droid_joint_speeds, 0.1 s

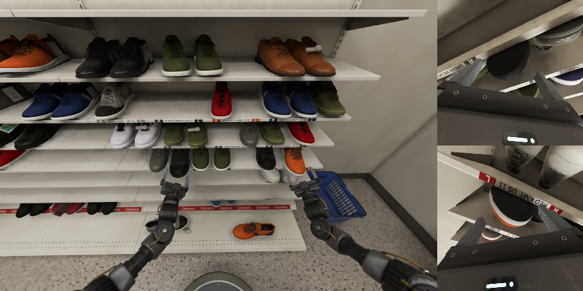R joints 13 40 -48 74 41 1 15, 622 -441 731, 100 -5 1, 5 81 -59, 110. L joints 6 14 -36 85 36 -2 -20, 613 222 732, 100 3 1, -3 80 59, 110. Torso joints 672. Base. Head 0 42. Camera 133 0 1375, 74 0 -67, 0 -100 0

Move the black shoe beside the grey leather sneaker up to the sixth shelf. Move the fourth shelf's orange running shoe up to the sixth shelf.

[0.26, 0.09, -0.64, -0.17, 0.44, -0.10, -1.31, 0.00, 0.14, 0.12, -0.39, -0.13, 0.35, 0.03, -1.41, 0.00, 0.001, 0.000, 0.000, 0.00, 0.00, 0.00]
